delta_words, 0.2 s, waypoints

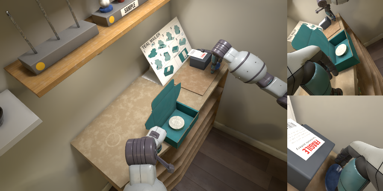R 378 834 957, -3 100 5, 53 -3 85, 106, tips 22 -5 153, 30 121 154, 6 121 155. L -56 722 337, -19 98 7, -40 -1 -92, 35, tips 21 -31 153, 30 -86 155, 6 -86 155. Base. Camera 1722, -11 74 66, 99 14 0

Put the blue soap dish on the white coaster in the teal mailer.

R up 1 tipaway 0 open 1t499500500i500500500m500500500 L right 0 open 1t500500500i500500500m500500500 B500500500
